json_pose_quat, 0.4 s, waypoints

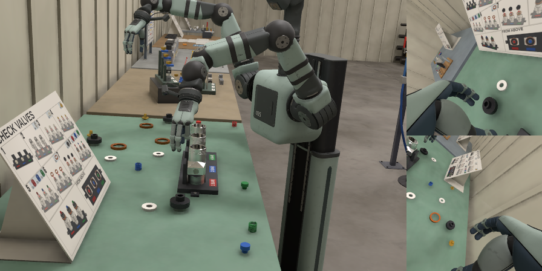R 503 -351 318, 0 -1 -100, 83 56 0, 60, tips 13 3 105, 20 76 106, 5 75 106, -8 34 55. L 563 270 150, -1 0 -100, -58 -81 1, 52, tips 13 -6 105, 20 -71 105, 6 -71 105, -8 -34 55. Base. Camera 1030 1402 547, -41 -86 -29, -91 41 5
{"right": {"position": [0.503, -0.351, 0.318], "rotation": [0.002, 0.470, 0.883, -0.003], "gripper": 0.060, "thumb": [0.013, 0.003, 0.105], "index": [0.020, 0.076, 0.106], "middle": [0.005, 0.075, 0.106], "ring": [-0.008, 0.034, 0.055]}, "left": {"position": [0.563, 0.270, 0.150], "rotation": [0.002, 0.952, -0.306, -0.006], "gripper": 0.052, "thumb": [0.013, -0.006, 0.105], "index": [0.020, -0.071, 0.105], "middle": [0.006, -0.071, 0.105], "ring": [-0.008, -0.034, 0.055]}, "base": [0.000, 0.000, 0.000]}

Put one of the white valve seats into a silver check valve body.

{"right": {"position": [0.503, -0.350, 0.319], "thumb": [0.013, 0.002, 0.105], "index": [0.020, 0.075, 0.106], "middle": [0.005, 0.076, 0.106], "ring": [-0.008, 0.033, 0.054]}, "left": {"position": [0.668, 0.321, 0.047], "rotation": [0.001, 0.852, -0.523, -0.002], "gripper": 0.047, "thumb": [0.013, -0.010, 0.105], "index": [0.020, -0.070, 0.105], "middle": [0.006, -0.069, 0.105], "ring": [-0.008, -0.035, 0.055]}}
